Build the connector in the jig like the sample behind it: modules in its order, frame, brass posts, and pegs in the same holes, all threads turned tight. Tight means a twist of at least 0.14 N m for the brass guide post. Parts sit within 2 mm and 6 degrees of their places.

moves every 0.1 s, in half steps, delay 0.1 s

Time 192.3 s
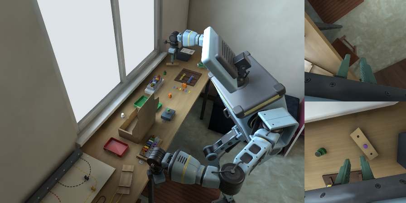C541 R540770684500600500542500591024e605706639 L504769401499600500529500404026e577711374

R503548542500506500500
R500542518502504501500
R499520506
R500504500
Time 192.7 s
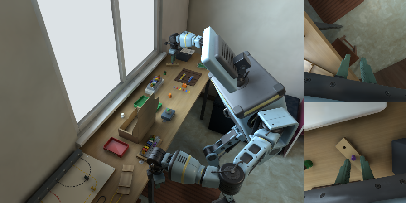C541 R541778692499600500546500589024e596709639 L504769401499600500529500404026e577711374

hold
hold
hold
R496502495
R495506493
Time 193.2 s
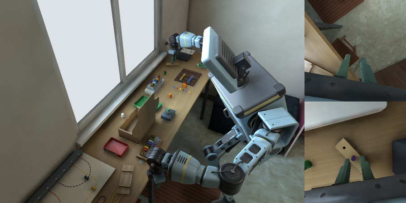C541 R541779692499600501546500589024e596709639 L504769401499600500529500404026e577711374

R496510494
R499512497500500500496
R500512500
R500510500
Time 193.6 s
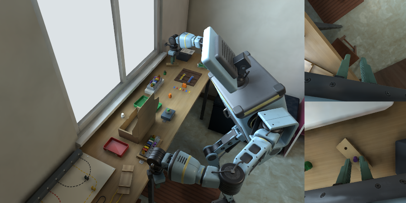C541 R540781691499600501546500589020e596709639 L504769401499600500529500404026e577711374

R498506499
R498504499
hold
hold
